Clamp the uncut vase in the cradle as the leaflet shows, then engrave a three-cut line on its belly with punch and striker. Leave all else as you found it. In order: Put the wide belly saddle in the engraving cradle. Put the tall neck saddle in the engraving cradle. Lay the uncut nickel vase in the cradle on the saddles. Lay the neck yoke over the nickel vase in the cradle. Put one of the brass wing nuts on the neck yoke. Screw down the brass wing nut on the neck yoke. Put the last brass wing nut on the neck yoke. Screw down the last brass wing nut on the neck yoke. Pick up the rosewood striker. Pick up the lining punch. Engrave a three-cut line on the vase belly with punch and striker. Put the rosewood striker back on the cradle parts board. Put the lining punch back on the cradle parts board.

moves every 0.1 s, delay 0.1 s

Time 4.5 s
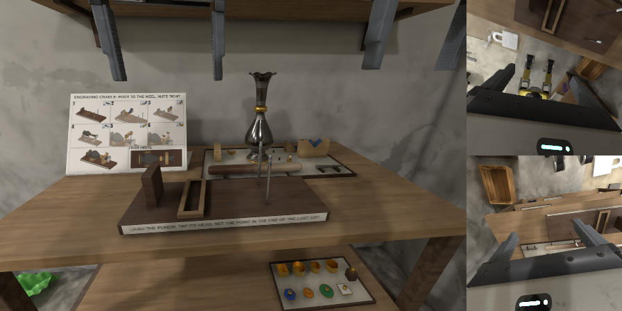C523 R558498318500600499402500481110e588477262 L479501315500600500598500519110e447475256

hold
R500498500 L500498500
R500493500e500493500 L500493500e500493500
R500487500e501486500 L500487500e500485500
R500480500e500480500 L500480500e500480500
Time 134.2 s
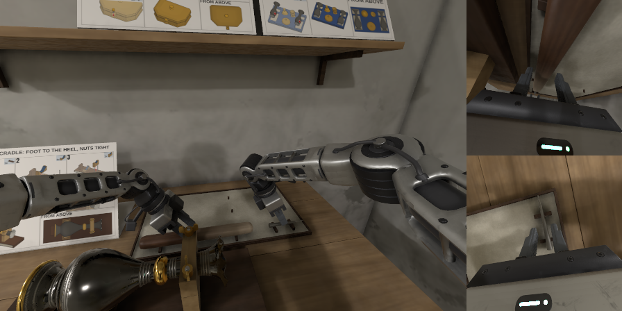C523 R539608368547588507516500401027e558532313 L469607354558581511481500598045e413535285

R502515501 L503514500
R502508500 L502508500
hold
R500500500
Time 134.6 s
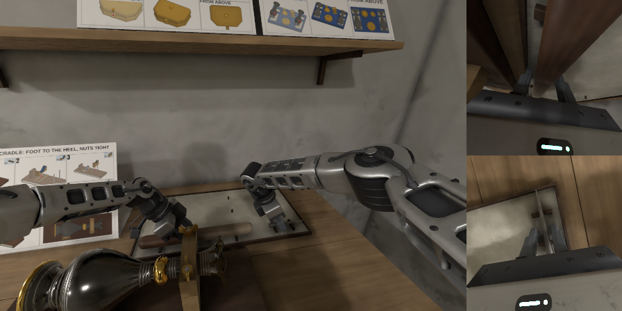C523 R539613368547588507516500401027e557536313 L471612354558581511481500598045e414539286

hold
R500500500500500500473 L499500500500499500460
L499500500500499500460
L500500500500500500465
hold
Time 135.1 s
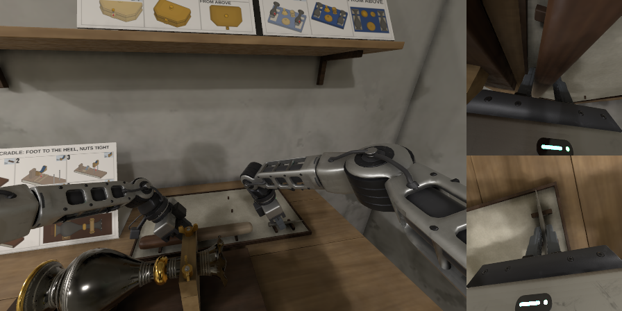C523 R539613368547588508516500401011e557536313 L470612354557581512481500598036e414539286

hold
hold
R500488500 L500488500
R498474499500500501500 L499475499
R490461491498501504500 L496459495500496500500
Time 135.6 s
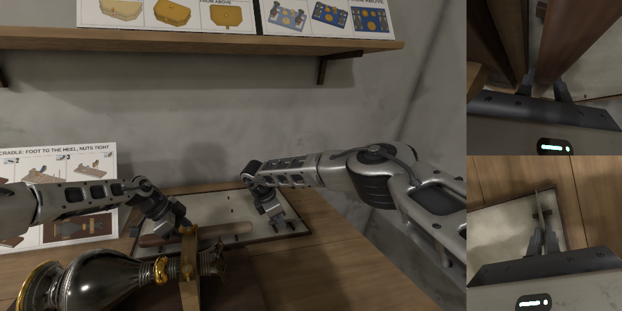C523 R539609368546588508516500401010e557535313 L470609354557581511481500598036e414538286

R479457481496502508500 L492451488499492501500e481456484
R468458472494502512500 L487447480499487502500e477447476
R462462466492503516500 L483449473498484502500e474449468
R458465463491504518500 L481451471498481502500e474455463
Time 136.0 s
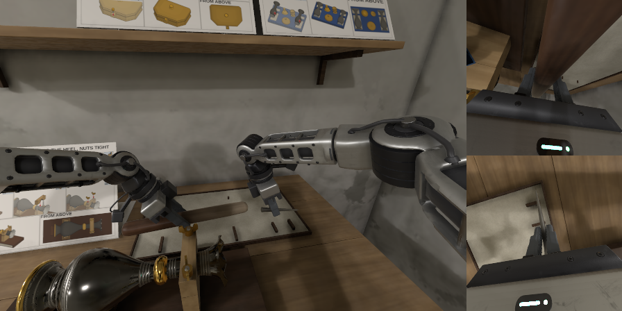C523 R529592359534594501514496401010e562525311 L466589348553583519466500594036e407521280

R456465463491504520500 L481452471497479502500e475464461
R456464463491504521500 L481452470497478502500e476473460
R456464463490504523500 L480451470497478502500e478479460
R454464463490504524500 L479452470497477502500e483480460
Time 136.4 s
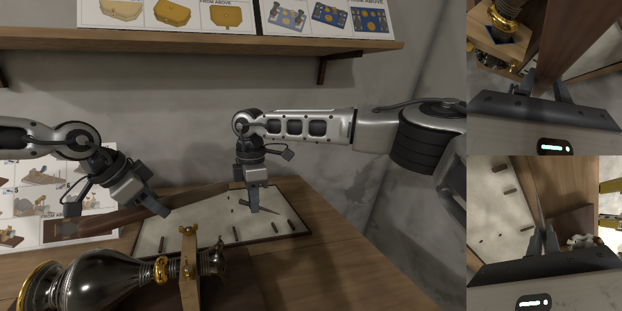C523 R510577344505599488511487401010e566519309 L458568335542585531438502579036e396504263

R452465464490505524500 L479453469496476502500e486482460
R448467466491505525500 L478454467496475502500e487488462
R445470468491505525500 L477454466496475502500e488492464
R442474471492504525500 L476456466496476501500e489497468
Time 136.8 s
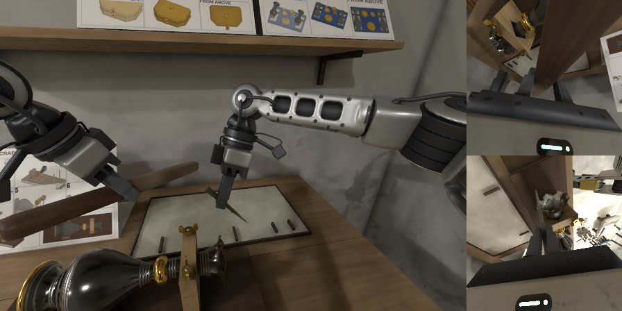C523 R489562329469592476511479403010e570518308 L449549321527588539414503551036e389497246

R439478474492504525500 L477456465496478500500e488503473
R437482477493505525500 L476457464496479500500e488507478
R436485480494505524500 L476458463496480500500e490508482
R435488482494504522500 L477461464497482500500e493507485
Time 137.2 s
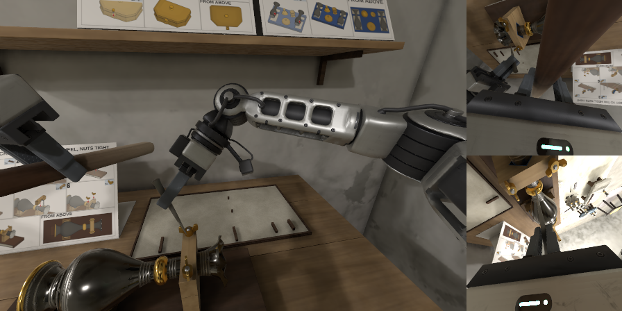C523 R464554318438573471513473405010e566522310 L439530306513590541402505521036e384498233

R435491483495504520500 L479464466497485500500e494506489
R438494485496504518500 L483472474498489500500e497503492
R445498487497503515500 L489480483499493500500
R464508492498502510500 L495489491499497500500
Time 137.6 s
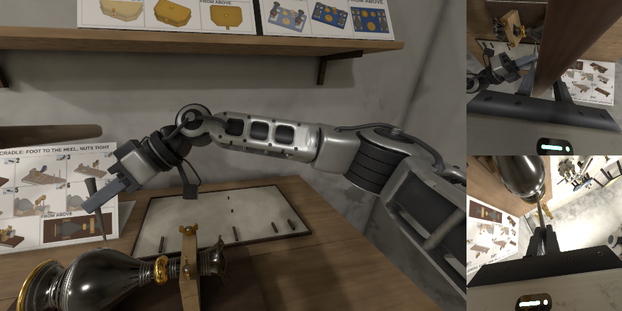C523 R438550311420551470517471406010e554529313 L431517293505591540400506501036e382500228

R483516497499502506500
R495514500
L500499501
hold
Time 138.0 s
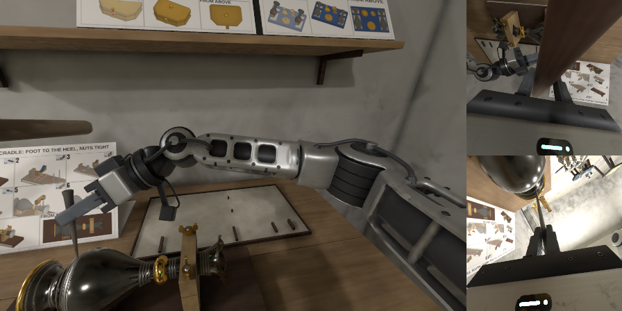C523 R430554310415545471517471406010e548535313 L430515291505592539400506499036e382499226

hold
hold
R501503501 L501500499499500500500
R501506502 L502500499497500500500
R501506502 L502500499
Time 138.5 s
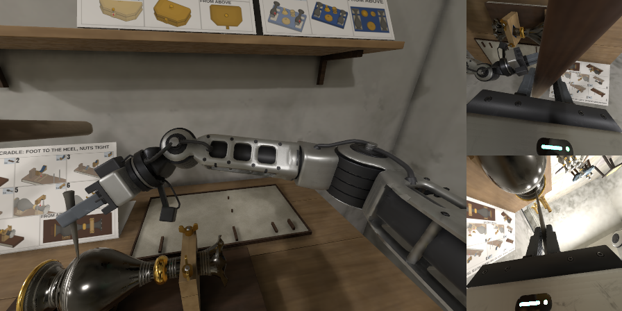C523 R431555310416545471517471406010e548535313 L431515291505592538400506499036e382499227

R501504501
R500504500
R500504500 L500499500
R500502500
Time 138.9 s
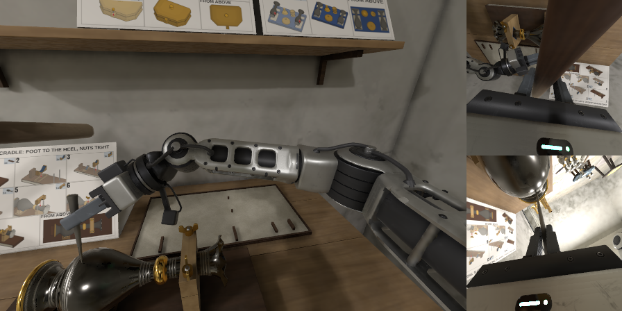C523 R431557310416545471517471406010e548537313 L431516291505593537400506499036e382499227

R500501500501499500500
hold
hold
hold
L502538488
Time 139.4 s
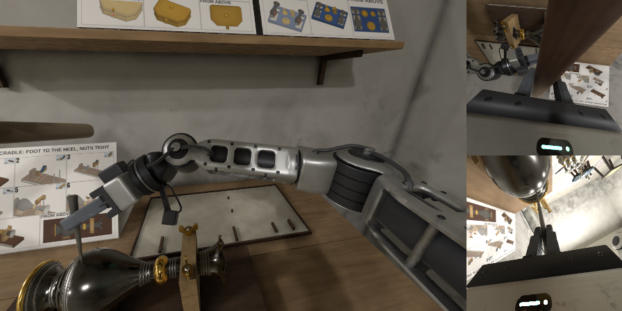C523 R431557310416545470518471406010e548537313 L431516291505593537400506499036e382499227

L504578477
L504590472500500500500e477544480
L502530489e493513492
L498455511e511476508
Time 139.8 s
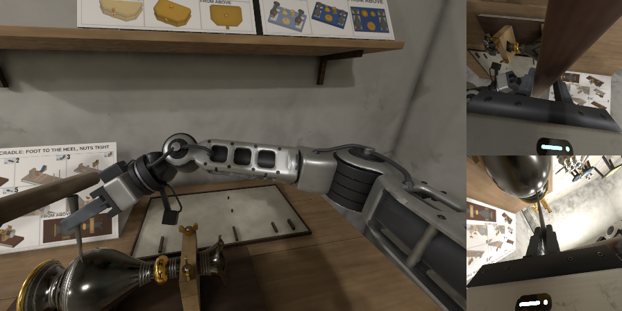C523 R431557311416545470518471406010e548537313 L433544283504593537400505499035e375512222

L496412527e524455519
L498428522e522464516
L499466509
hold
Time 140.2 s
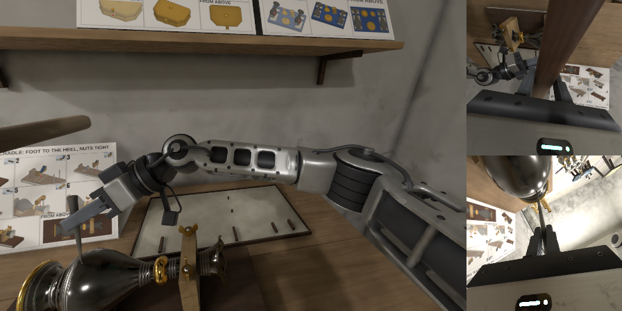C523 R431557310415545470518471406010e547537313 L431518291505593536400505499036e381500227

hold
hold
L500499500499500500500
R500498499 L500500500494500500500
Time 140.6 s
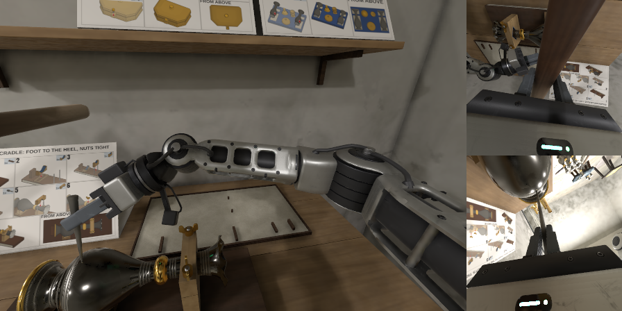C523 R431557310416545470518471406010e548537313 L431516291504593537400505499036e382499227

R500496499 L500500500489501500500
L500500501486501500500
L500500500488501500500
R500500500 L501500500493500500500
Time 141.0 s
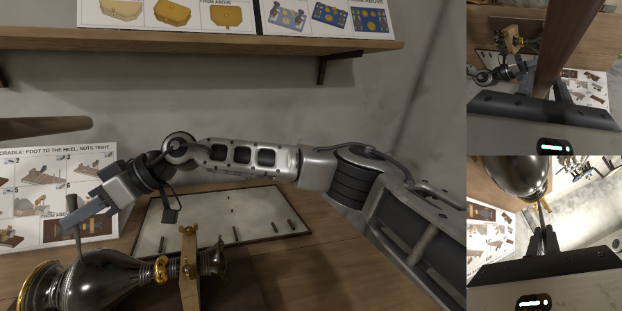C523 R431556310416545470518472406010e548536313 L431516291505597523400505499036e385496232

R500501500
R500503500
hold
R500502501
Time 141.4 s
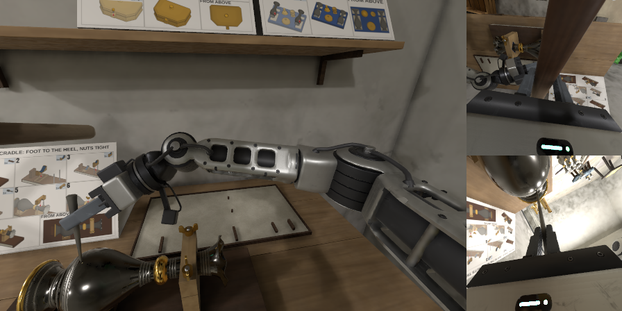C523 R431557310416545470518472406010e548537313 L431516291505599516400505499036e386495234

hold
hold
hold
hold
L501536488
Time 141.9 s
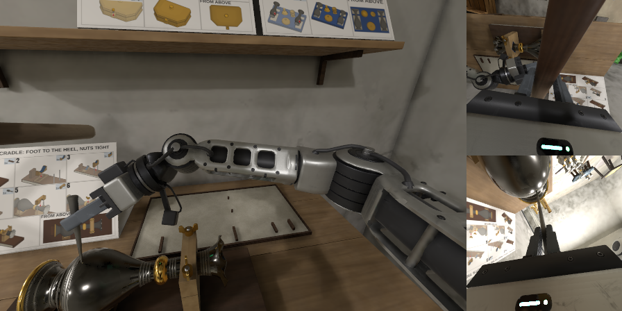C523 R431557310416545470518471406010e548537313 L431516291505598517400505499036e386495234

L503573477e474533481
L504589472e474539480
R500501499 L503540486499500499500e489518491
L499469508e509486506
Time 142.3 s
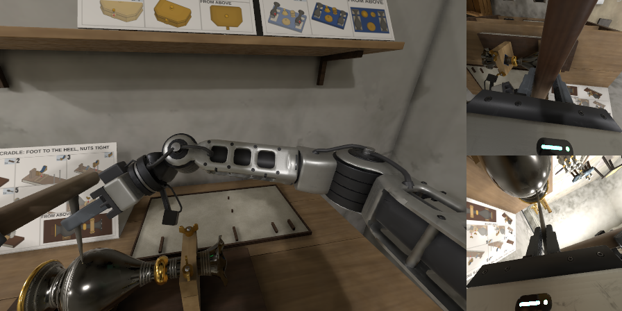C523 R431557311416545470518471406010e548537313 L433544282505598517400505499036e378506228

L496420525e524463517
L497421524e527463518
L499456513
hold
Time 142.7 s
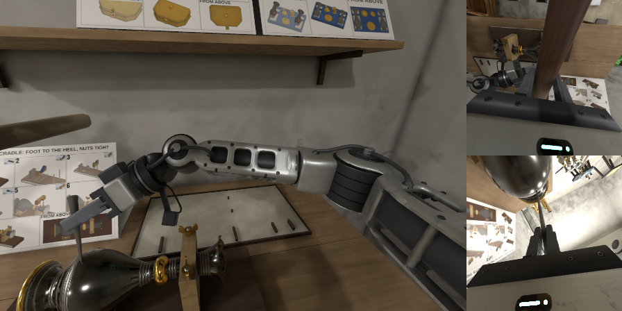C523 R431557310415545471518471406010e548537313 L431517291506599515400506499036e385496233

hold
hold
hold
L500501499496500500500
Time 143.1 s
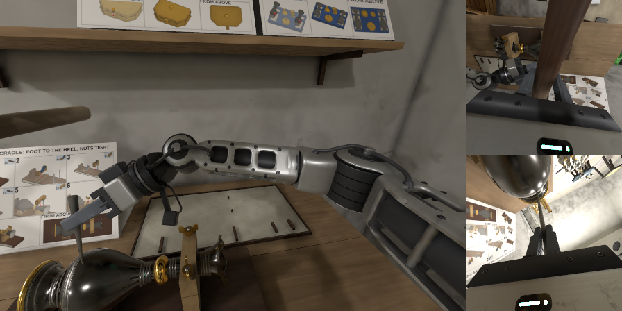C523 R431557310416545471518471406010e548537313 L431516291505599516400506499036e386495234

R500502500 L499503499492501500500
L500504499491501500500
L500504498492501500500
hold
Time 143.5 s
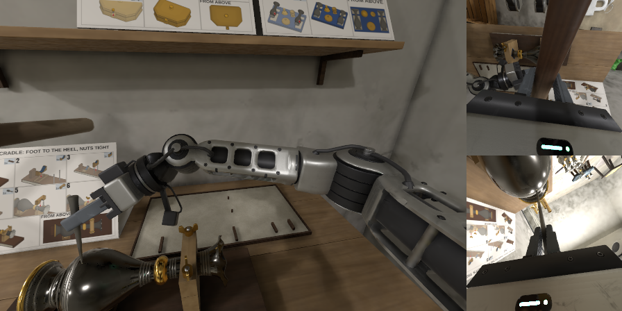C523 R431557310416545470518471406010e548537313 L431518290505600505400505499036e387494236

hold
hold
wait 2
L502536489
L504573477e474531483
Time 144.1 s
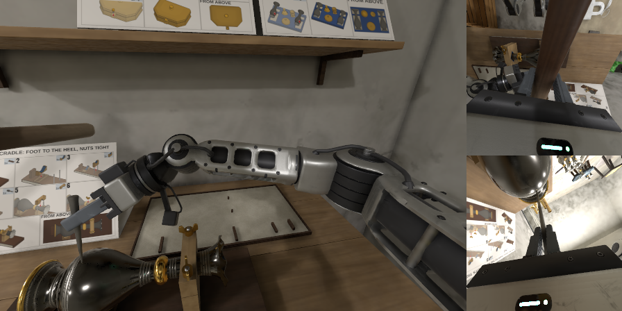C523 R431557311416545470518471406010e548537313 L431518290505600503400505499036e388494237

L504589471e473537481
L502541486
L499469509
L496419526499500500500
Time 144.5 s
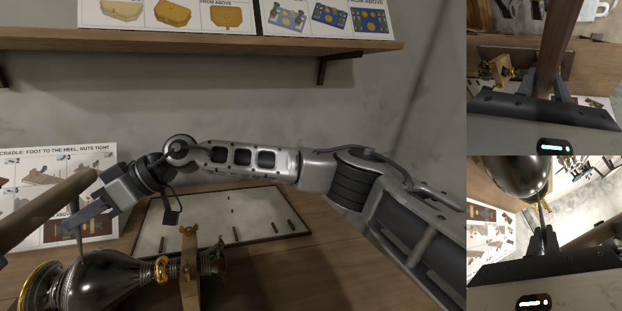C523 R431558311416545470518471406010e548537313 L432546282505600504400505499036e379507231

L497420525e529464517
L499456513
hold
L499499500
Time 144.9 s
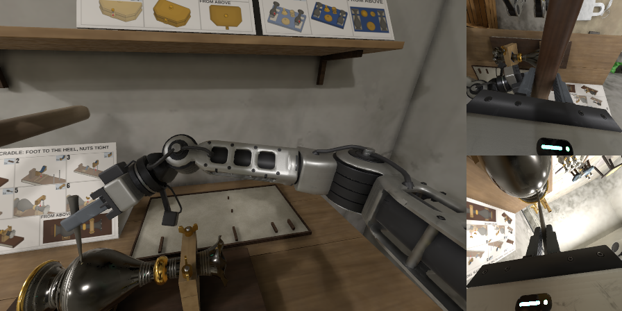C523 R431557311415544470518471406010e548538313 L431518290506600503400506499036e388494237

hold
hold
R500499499 L500501500496500500500
R500496499 L500504499492500500500
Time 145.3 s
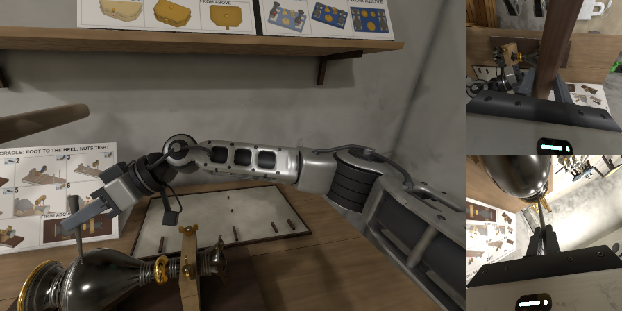C523 R431557311416545470518471406010e548537313 L431518290505600503400505499036e388494237

R500495499 L501505498491500500500
R500497499 L501504498492501500500
R500500499
R500502500 L500500500499500500500
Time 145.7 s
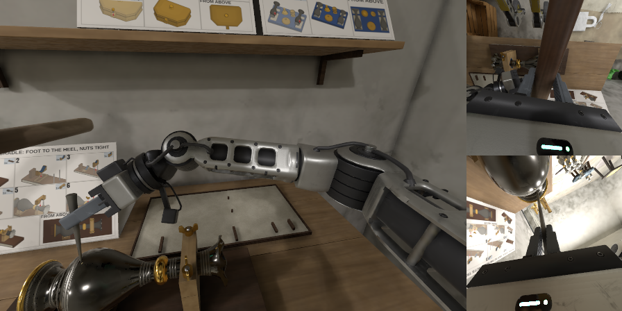C523 R431556310416545471518472406010e548536313 L431520289505599491400505499036e389494241

R500504500
R500505500
hold
hold
